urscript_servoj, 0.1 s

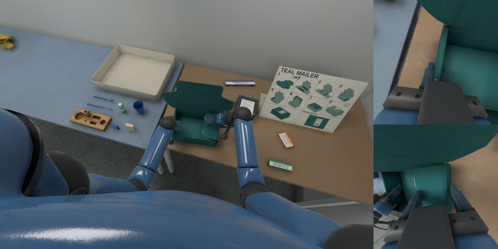R joints -11 13 85 21 -79 4, 556 -39 889, 23 41 -88, 16 -91 -38, 72. L joints -6 0 89 -8 -61 12, 536 192 826, 48 7 -87, 6 -100 -4, 15. Torso joints 763. Base. Camera 90 14 1671, 48 11 -87, 22 -98 0
servoj([-0.1981, 0.2198, 1.4791, 0.3707, -1.3786, 0.0753]) # right
rq_move(59) # right
servoj([-0.1112, -0.0016, 1.5506, -0.1408, -1.0613, 0.2014]) # left
rq_move(213) # left
set_torso([0.763])
set_base([0.000, 0.000, 0.0000])

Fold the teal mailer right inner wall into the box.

servoj([-0.1995, 0.2271, 1.4656, 0.3679, -1.3747, 0.0756]) # right
servoj([-0.1149, 0.0005, 1.5116, -0.1574, -1.0101, 0.2170]) # left
rq_move(218) # left
set_torso([0.762])
set_base([0.000, 0.000, 0.0003])
